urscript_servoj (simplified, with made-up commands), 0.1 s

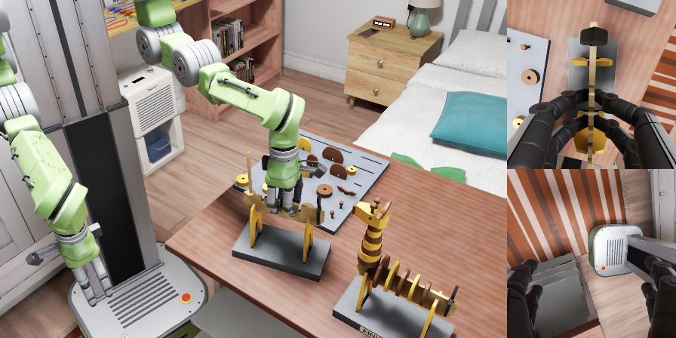R joints 3 -35 93 31 136 127 -48, 393 -194 91, -23 0 -97, -97 1 23, 126, tips 18 -74 147, 18 74 147, -18 74 147, -18 -74 147. L joints -1 4 74 20 37 -118 159, 583 224 156, 4 3 -100, 48 -88 -1, 0, tips 18 7 146, 18 -8 146, -18 -8 145, -18 7 145. Torso joints 805. Base. Camera 1124 -289 855, -62 48 -62, 63 77 -3
right: servoj([0.0578, -0.6141, 1.6203, 0.5345, 2.3679, 2.2116, -0.8369])
right: rq_move(0)
right: set_thumb([0.018, -0.074, 0.147])
right: set_index([0.018, 0.074, 0.147])
right: set_middle([-0.018, 0.074, 0.147])
right: set_ring([-0.018, -0.074, 0.147])
left: servoj([-0.0147, 0.0683, 1.2971, 0.3407, 0.6377, -2.0508, 2.7678])
left: rq_move(255)
left: set_thumb([0.018, 0.007, 0.146])
left: set_index([0.018, -0.008, 0.146])
left: set_middle([-0.018, -0.008, 0.145])
left: set_ring([-0.018, 0.007, 0.145])
set_torso([0.805])
set_base([0.000, 0.000, 0.0000])

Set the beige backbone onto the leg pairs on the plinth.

right: servoj([0.0578, -0.6132, 1.6201, 0.5340, 2.3678, 2.2118, -0.8369])
right: set_ring([-0.018, -0.073, 0.147])
left: servoj([-0.0160, 0.0606, 1.2929, 0.3436, 0.6341, -2.0428, 2.7644])
left: set_thumb([0.018, -0.017, 0.132])
left: set_index([0.018, 0.025, 0.125])
left: set_middle([-0.018, 0.023, 0.125])
left: set_ring([-0.018, -0.024, 0.125])
set_base([0.000, 0.000, -0.0002])
